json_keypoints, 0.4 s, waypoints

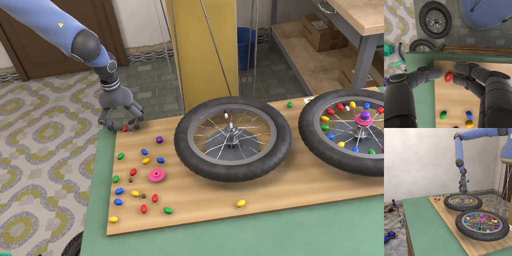R 425 -435 14, 0 0 -100, 14 99 0, 21, tips 0 -23 158, 15 21 160, -15 21 160. Camera 1360 -313 789, -74 9 -67, 22 97 -11
{"arm": {"points": [424.1, -435.0, 134.4, 421.8, -455.0, 14.3, 427.4, -414.1, 14.4], "thumb": [0.0, -22.9, 158.5], "index": [15.2, 20.9, 159.9], "middle": [-15.2, 20.9, 159.9]}}

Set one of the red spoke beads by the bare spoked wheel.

{"arm": {"points": [423.9, -435.4, 136.6, 421.5, -455.7, 16.6, 427.2, -414.4, 16.7], "thumb": [0.0, -22.7, 158.1], "index": [15.2, 21.3, 159.9], "middle": [-15.2, 21.3, 159.9]}}
